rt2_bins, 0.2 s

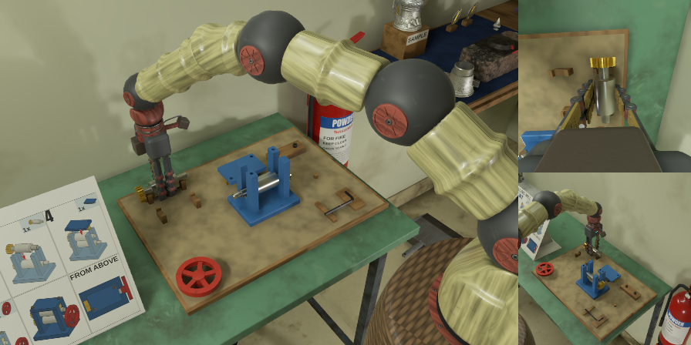R 808 105 42, 0 0 -100, 98 -18 0, 38. Base. Camera -43 548 880, 56 -51 -65, -69 -73 -2

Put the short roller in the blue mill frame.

0 128 128 148 127 127 125 254 128 128 128
